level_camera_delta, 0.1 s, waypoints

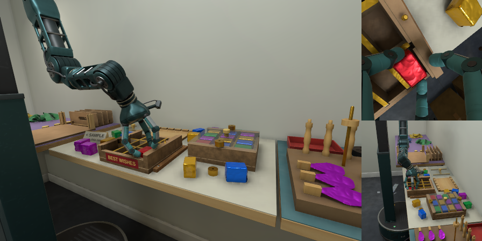R -110 192 509, 36 91 -20, -2 -21 -98, 48, tips 0 -37 152, 18 10 148, -34 19 152. Base. Camera 261, -1 21 98, 100 4 0

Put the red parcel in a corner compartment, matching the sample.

R500501500500500500502t500498500i502501500m499501500 B500500500
